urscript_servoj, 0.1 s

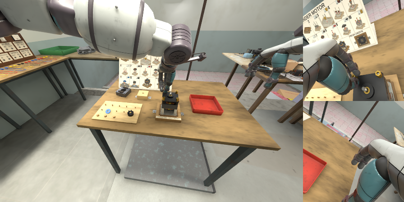R joints -12 105 64 108 83 -70 37, 726 -451 218, -1 0 -100, 100 -5 -1, 90, tips 22 3 153, 34 113 155, 9 113 154. L joints 154 24 -109 111 75 -83 105, 726 -31 142, -1 1 -100, -95 -31 0, 0, tips 22 -48 152, 34 -70 155, 9 -68 154. Torso joints 277. Base. Head 4 38. Camera 264 4 419, 79 6 -61, 7 -100 0
servoj([-0.2134, 1.8339, 1.1127, 1.8893, 1.4431, -1.2279, 0.6457]) # right
rq_move(63) # right
set_thumb([0.022, 0.003, 0.153]) # right
set_index([0.034, 0.113, 0.155]) # right
set_middle([0.009, 0.113, 0.154]) # right
servoj([2.6865, 0.4139, -1.9003, 1.9368, 1.3108, -1.4521, 1.8323]) # left
rq_move(254) # left
set_thumb([0.022, -0.048, 0.152]) # left
set_index([0.034, -0.070, 0.155]) # left
set_middle([0.009, -0.068, 0.154]) # left
set_torso([0.277])
set_base([0.000, 0.000, 0.0000])
set_head([0.0746, 0.6607])

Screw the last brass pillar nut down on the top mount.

servoj([-0.2119, 1.8312, 1.1137, 1.8896, 1.4443, -1.2287, 0.6432]) # right
rq_move(62) # right
set_index([0.034, 0.114, 0.155]) # right
servoj([2.6107, 0.5466, -1.8200, 1.9898, 1.2335, -1.2476, 1.4099]) # left
rq_move(255) # left
set_thumb([0.022, -0.052, 0.151]) # left
set_index([0.032, -0.065, 0.154]) # left
set_middle([0.008, -0.064, 0.153]) # left
set_base([0.000, 0.000, -0.0002])
